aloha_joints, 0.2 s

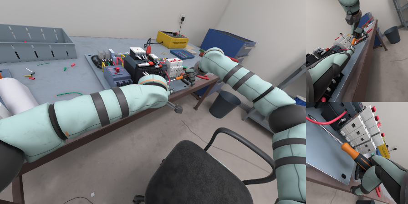R joints 99 90 -60 78 91 -77 41, 715 -508 29, -3 -28 -96, 99 -12 0, 0, tips 1 15 103, 16 27 66, 8 30 50. L joints 120 5 -67 61 64 -59 72, 622 -301 6, 10 -32 -94, -76 58 -28, 25, tips 47 -87 63, 22 -121 81, 3 -129 86. Torso joints 11. Base. Head -28 15. Camera 347 -47 314, 60 -45 -66, -41 -88 24
[2.102, 0.087, -1.170, 1.058, 1.124, -1.038, 1.254, 0.31, 0.047, -0.087, 0.063, 0.022, -0.121, 0.081, 0.003, -0.129, 0.086, 1.725, 1.578, -1.053, 1.358, 1.594, -1.343, 0.714, 0.00, 0.001, 0.015, 0.103, 0.016, 0.027, 0.066, 0.008, 0.030, 0.050, 0.011, 0.000, 0.000, 0.000, -0.490, 0.262]

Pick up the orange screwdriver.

[2.102, 0.087, -1.170, 1.058, 1.124, -1.038, 1.254, 0.31, 0.047, -0.087, 0.063, 0.022, -0.120, 0.081, 0.003, -0.129, 0.086, 1.725, 1.580, -1.053, 1.360, 1.596, -1.344, 0.714, 0.06, 0.000, 0.015, 0.103, 0.016, 0.028, 0.062, 0.003, 0.039, 0.053, 0.011, 0.000, 0.000, 0.000, -0.489, 0.264]
